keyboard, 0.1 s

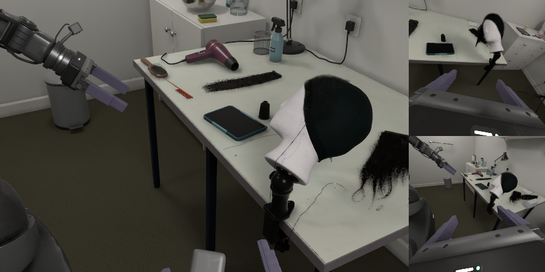R 14 387 317, 3 44 90, 95 -29 11, 110. L -202 450 887, 79 61 4, 13 -10 -99, 110. Camera 721, 0 54 84, 100 0 0

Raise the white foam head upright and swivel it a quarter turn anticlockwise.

L> d13 f6 i1 q2 j6
